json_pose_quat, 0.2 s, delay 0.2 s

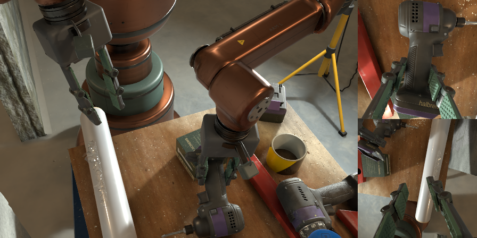R 531 295 255, 0 20 -98, 91 -41 -8, 40. L 476 506 76, -5 -8 -100, 43 -90 6, 42. Camera 896 587 731, -62 -25 -75, -39 92 2
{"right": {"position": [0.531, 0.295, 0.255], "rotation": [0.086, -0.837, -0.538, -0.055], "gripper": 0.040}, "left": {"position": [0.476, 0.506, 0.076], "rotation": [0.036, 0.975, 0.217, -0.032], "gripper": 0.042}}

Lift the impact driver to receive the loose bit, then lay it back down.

{"right": {"position": [0.531, 0.295, 0.254]}, "left": {"position": [0.476, 0.507, 0.072], "rotation": [0.038, 0.975, 0.216, -0.030], "gripper": 0.033}}
